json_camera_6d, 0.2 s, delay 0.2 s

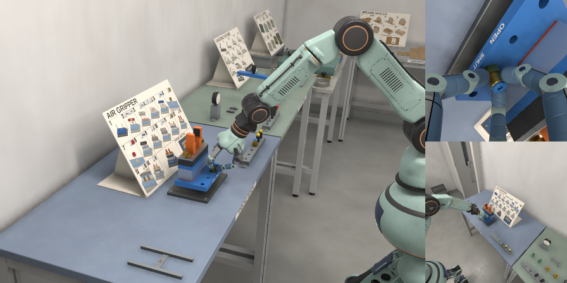R 5 79 1521, -50 72 47, -82 -57 -1, 18, tips 0 -17 143, 15 6 144, -13 11 147. Base. Camera 768, 3 -91 -41
{"arm": {"position": [0.005, 0.079, 1.521], "rotation": [-0.256, 0.396, -0.882, -0.825, -0.566, -0.015], "gripper": 0.018, "thumb": [0.000, -0.017, 0.143], "index": [0.015, 0.006, 0.144], "middle": [-0.013, 0.011, 0.147]}, "base": [0.000, 0.000, 0.000]}

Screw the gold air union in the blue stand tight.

{"arm": {"position": [0.005, 0.078, 1.522], "rotation": [0.040, 0.418, -0.907, -0.852, -0.460, -0.250], "gripper": 0.017, "thumb": [0.000, -0.017, 0.142], "index": [0.015, 0.006, 0.144], "middle": [-0.012, 0.011, 0.146]}, "base": [0.000, 0.000, 0.000]}
